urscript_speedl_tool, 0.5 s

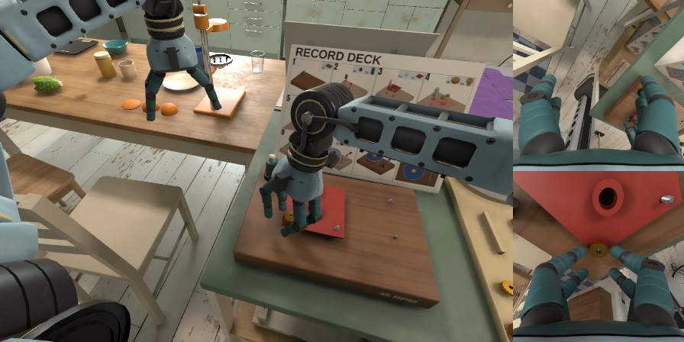R 53 404 270, -17 98 -12, 59 0 -81, 31, tips 19 -24 131, 19 24 131, -19 24 131, -19 -24 131. L -150 277 459, -1 100 0, 95 1 32, 112, tips 19 66 131, 19 -66 131, -19 -66 131, -19 66 131. Base. Camera 492, 0 72 70, 100 0 0

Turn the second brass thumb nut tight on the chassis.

speedl(in_tool([0.016, 0.028, -0.004, -0.42, -0.01, -2.00]), a=5) # right
rq_move(183) # right
set_thumb([0.000, 0.000, 0.000]) # right
set_index([0.000, 0.000, 0.000]) # right
set_middle([0.000, 0.000, 0.000]) # right
set_ring([0.000, 0.000, 0.000]) # right
speedl(in_tool([0.000, 0.000, 0.000, 0.00, 0.00, 0.00]), a=5) # left
rq_move(0) # left
set_thumb([0.000, 0.000, 0.000]) # left
set_index([0.000, 0.000, 0.000]) # left
set_middle([0.000, 0.000, 0.000]) # left
set_ring([0.000, 0.000, 0.000]) # left
set_base([0.000, 0.000, 0.000])
